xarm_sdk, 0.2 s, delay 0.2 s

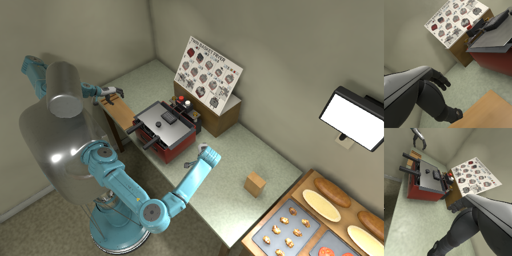R 402 -420 1132, 0 0 -100, 64 77 0, 96, tips 15 -12 123, 21 104 125, 4 106 125. L 366 330 983, 28 -2 -96, -96 6 -28, 60, tips 15 -9 124, 21 -84 126, 4 -84 125. Base. Camera -28 -849 2139, 41 47 -78, 75 -66 -1
right.set_servo_cartesian([402.1, -419.6, 1131.6, -179.9, 0.0, 139.9])
right.set_gripper_position(850)
right.move_thumb(15.4, -12.3, 123.0)
right.move_index(20.8, 103.7, 124.9)
right.move_middle(3.8, 106.4, 125.2)
left.set_servo_cartesian([365.8, 330.2, 983.1, -163.9, -0.2, -93.9])
left.set_gripper_position(531)
left.move_thumb(15.3, -9.2, 124.2)
left.move_index(21.1, -84.0, 125.6)
left.move_middle(3.9, -84.2, 125.3)
base.move(0.0, 0.0, 0.0)

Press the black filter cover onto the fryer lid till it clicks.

finish()
